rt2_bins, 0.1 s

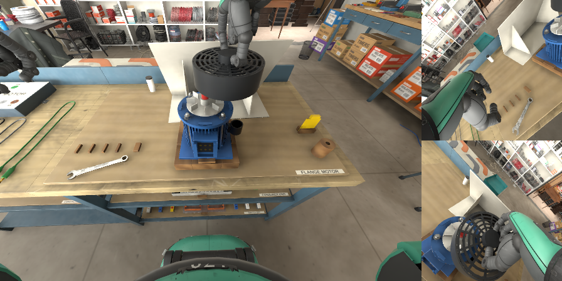R 451 -53 290, 0 -1 -100, 97 24 0, 21, tips 17 22 107, 17 70 108, 6 45 63, -10 43 56, -22 42 51. L 381 325 274, -1 0 -100, -98 18 1, 13, tips 17 -27 106, 18 -67 108, 6 -43 74, -10 -40 66, -22 -39 59. Base. Head -2 43. Camera 144 -2 412, 63 -2 -78, -3 -100 1

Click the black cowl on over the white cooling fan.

0 127 137 126 129 128 126 239 128 128 128 128 128 128 128 128 128 128 128 128 128 128 128 128 128 128 128 128 128 221 128 128 128 128 128 128 128 128 128 128 128 128 128 128 128 128 128 128 128 128
